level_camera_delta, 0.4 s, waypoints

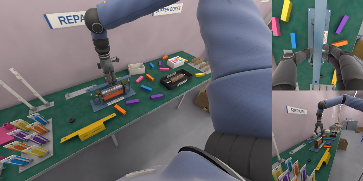R -175 449 528, 0 100 -1, 52 -1 -85, 22, tips 0 -22 175, 15 22 178, -15 22 177. Base. Camera 1371, 0 71 71, 100 0 0

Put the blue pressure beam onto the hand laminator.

R500506500500500500485t500523489i500480492m500480493 B500500500
